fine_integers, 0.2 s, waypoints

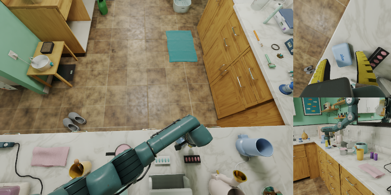R 431 -7 38, 0 0 -100, 39 -92 0, 73. Base. Camera 223 51 775, 15 33 -93, 91 -41 0
43093,-692,3799,-30741,-6251,23,7272,0,0,0

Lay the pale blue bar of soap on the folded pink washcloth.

43043,-560,1799,-30770,-6340,-44,7225,-2,2,0
